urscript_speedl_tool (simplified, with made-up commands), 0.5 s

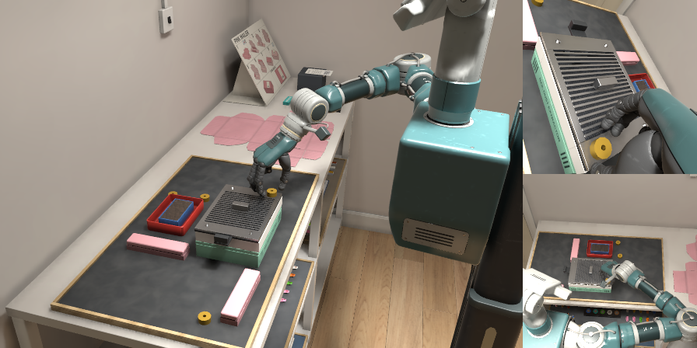R 35 627 1085, 1 100 1, -91 1 -41, 40, tips 14 19 124, 24 75 126, 6 74 126, -10 40 63, -21 40 57. Base. Camera 743, 1 48 88, 100 -2 0

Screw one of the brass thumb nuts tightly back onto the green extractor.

speedl(in_tool([0.003, -0.003, 0.003, 0.01, 0.00, -1.65]), a=5)
rq_move(147)
set_thumb([0.000, 0.000, 0.000])
set_index([0.000, 0.000, 0.000])
set_middle([0.000, 0.000, 0.000])
set_ring([0.000, 0.000, 0.005])
set_little([0.002, 0.000, 0.002])
set_base([0.000, 0.000, 0.000])
